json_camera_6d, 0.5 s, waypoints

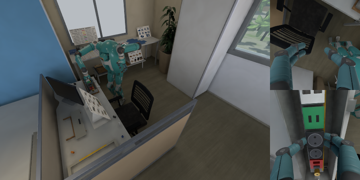R -675 -95 1665, 3 75 66, 85 -37 38, 42, tips 0 -29 145, 12 29 146, -12 30 146. L -145 -240 1334, 2 76 65, -79 -39 47, 51, tips 0 35 146, 12 -33 147, -12 -34 146. Base. Camera 1815, -3 -75 -66
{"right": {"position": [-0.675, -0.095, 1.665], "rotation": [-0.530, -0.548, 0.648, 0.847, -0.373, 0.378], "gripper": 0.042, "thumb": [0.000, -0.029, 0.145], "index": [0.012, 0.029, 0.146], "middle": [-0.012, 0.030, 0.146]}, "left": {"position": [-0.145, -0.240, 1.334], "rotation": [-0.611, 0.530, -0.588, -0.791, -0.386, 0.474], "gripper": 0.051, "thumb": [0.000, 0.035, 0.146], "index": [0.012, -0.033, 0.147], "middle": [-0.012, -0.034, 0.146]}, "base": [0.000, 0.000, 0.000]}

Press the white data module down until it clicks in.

{"right": {"position": [-0.675, -0.096, 1.665], "rotation": [-0.529, -0.548, 0.648, 0.848, -0.372, 0.377], "gripper": 0.047, "thumb": [0.000, -0.033, 0.145], "index": [0.012, 0.032, 0.147], "middle": [-0.012, 0.032, 0.147]}, "left": {"position": [-0.145, -0.240, 1.334], "rotation": [-0.611, 0.529, -0.589, -0.791, -0.386, 0.474], "gripper": 0.051, "thumb": [0.000, 0.035, 0.146], "index": [0.012, -0.034, 0.147], "middle": [-0.012, -0.034, 0.147]}, "base": [0.000, 0.000, 0.000]}
